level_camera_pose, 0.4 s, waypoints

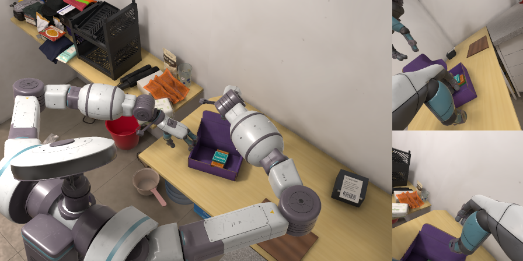R 162 1289 1171, -2 98 19, 34 -17 93, 53, tips 21 21 153, 30 95 155, 6 95 155. L -20 1486 1134, 20 98 6, -96 18 23, 60, tips 22 -18 153, 30 -98 155, 6 -98 154. Base. Camera 2486, 2 77 63, 100 -3 0
R541822543498598519534483593053t500500500i500500500m500500500 L495871533520598506404518523060t500500500i500500500m500500500 B500500500

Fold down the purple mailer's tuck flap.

R533822546506598520533479592053t501499500 L496876535544589492414545525061
